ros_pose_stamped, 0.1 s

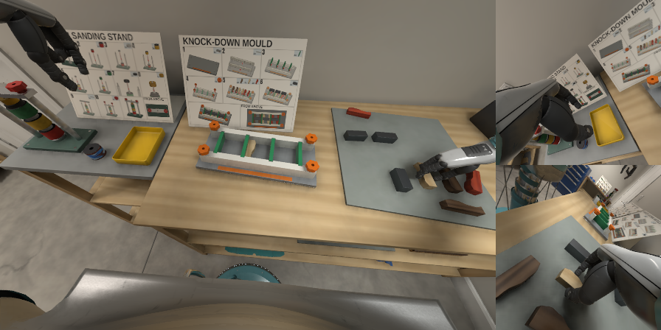R 462 -530 851, 0 0 -100, 12 99 0, 18, tips 15 23 124, 15 69 126, 6 43 74. L 466 363 1125, 1 0 -100, -97 -25 -1, 26, tips 15 -18 124, 15 -76 125, 6 -43 74. Base. Camera 164 5 1290, 57 4 -82, 7 -100 0
right_pose: {position: {x: 0.4621, y: -0.5301, z: 0.8514}, orientation: {x: 0.061, y: 0.998, z: -0.002, w: 0.002}}
right_gripper: {position: 0.0181}
right_thumb: {thumb_x: 0.0150, thumb_y: 0.0232, thumb_z: 0.1242}
right_index: {index_x: 0.0151, index_y: 0.0692, index_z: 0.1257}
right_middle: {middle_x: 0.0062, middle_y: 0.0433, middle_z: 0.0742}
left_pose: {position: {x: 0.4658, y: 0.3626, z: 1.1251}, orientation: {x: -0.789, y: 0.614, z: -0.002, w: 0.003}}
left_gripper: {position: 0.0261}
left_thumb: {thumb_x: 0.0151, thumb_y: -0.0183, thumb_z: 0.1242}
left_index: {index_x: 0.0154, index_y: -0.0755, index_z: 0.1255}
left_middle: {middle_x: 0.0063, middle_y: -0.0434, middle_z: 0.0738}
base: {forward: 0.0000, left: 0.0000, turn_left: 0.000}

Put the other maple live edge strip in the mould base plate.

right_pose: {position: {x: 0.4621, y: -0.5301, z: 0.8515}, orientation: {x: 0.061, y: 0.998, z: -0.002, w: 0.002}}
right_gripper: {position: 0.0121}
right_thumb: {thumb_x: 0.0150, thumb_y: 0.0272, thumb_z: 0.1242}
right_index: {index_x: 0.0151, index_y: 0.0632, index_z: 0.1257}
right_middle: {middle_x: 0.0058, middle_y: 0.0433, middle_z: 0.0745}
left_gripper: {position: 0.0260}
left_thumb: {thumb_x: 0.0153, thumb_y: -0.0180, thumb_z: 0.1242}
left_index: {index_x: 0.0147, index_y: -0.0759, index_z: 0.1254}
left_middle: {middle_x: 0.0063, middle_y: -0.0433, middle_z: 0.0732}
base: {forward: -0.0002, left: -0.0002, turn_left: 0.000}
